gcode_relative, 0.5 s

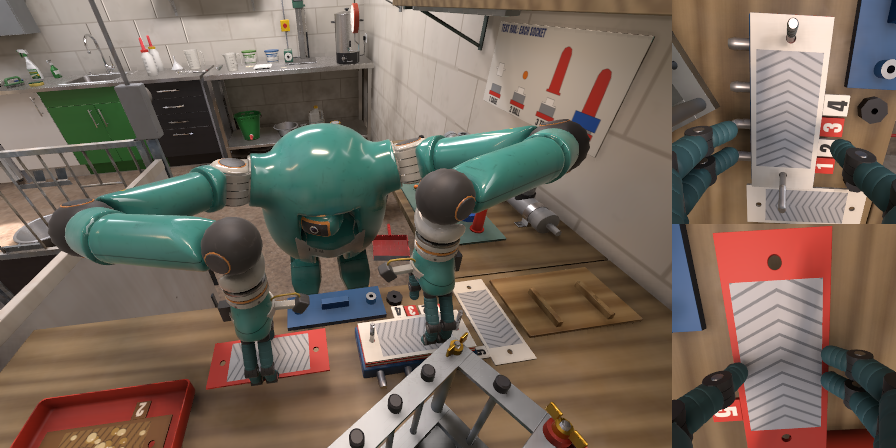R 500 -147 79, 2 0 -100, 100 -1 2, 58, tips 0 -38 145, 12 37 147, -12 38 147. L 489 125 108, 1 0 -100, -100 1 -1, 74, tips 0 46 145, 12 -45 147, -12 -45 147. Base. Camera 797 -46 552, -80 8 -60, 13 99 -5

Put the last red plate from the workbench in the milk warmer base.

T1 G91 G1 X-2.8 Y70.8 Z53.2 A0.0 B0.0 C0.0 S43.5
T2 G91 G1 X-5.8 Y54.9 Z19.7 A0.3 B0.2 C28.5 S65.2
T2 M100 (thumb) 0.0 -2.6 0.0
T2 M100 (index) 0.0 1.3 0.0
T2 M100 (middle) 0.0 1.4 0.0
